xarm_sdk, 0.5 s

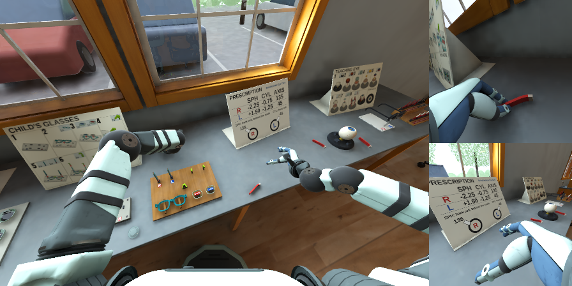R 492 -259 152, 51 53 -68, 71 -70 -1, 81, tips 13 -10 103, 20 88 105, 5 89 105, -8 34 56. L 646 263 13, 45 -7 -89, -17 -99 0, 0, tips 13 -32 104, 15 -45 106, 5 -36 57, -8 -34 51. Base. Head 0 49. Camera 133 -2 647, 66 0 -75, 0 -100 0
right.set_servo_cartesian([491.6, -259.0, 151.7, -179.6, -47.2, 45.1])
right.set_gripper_position(850)
right.move_thumb(13.2, -10.1, 103.4)
right.move_index(20.3, 88.2, 104.6)
right.move_middle(5.1, 88.8, 105.4)
right.move_ring(-8.1, 33.9, 55.6)
left.set_servo_cartesian([646.5, 262.8, 12.8, -179.8, -27.3, -9.7])
left.set_gripper_position(0)
left.move_thumb(12.7, -31.9, 104.4)
left.move_index(14.7, -44.8, 105.9)
left.move_middle(5.5, -36.5, 57.3)
left.move_ring(-8.3, -33.8, 51.2)
base.move(0.0, 0.0, 0.0)
head.move(-0.1, 48.7)

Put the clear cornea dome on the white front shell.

right.set_servo_cartesian([491.5, -259.1, 151.7, -179.7, -47.2, 45.2])
right.move_thumb(13.1, -10.3, 103.7)
right.move_index(20.7, 88.2, 104.8)
right.move_middle(5.1, 88.6, 105.4)
right.move_ring(-8.1, 34.4, 55.0)
left.set_servo_cartesian([638.4, 263.4, 44.8, -180.0, -28.4, -11.6])
left.set_gripper_position(4)
left.move_thumb(13.7, -39.4, 102.0)
left.move_index(15.6, -36.8, 103.1)
left.move_middle(5.5, -37.5, 53.8)
left.move_ring(-8.2, -34.8, 48.6)
base.move(-0.1, 0.0, 0.0)
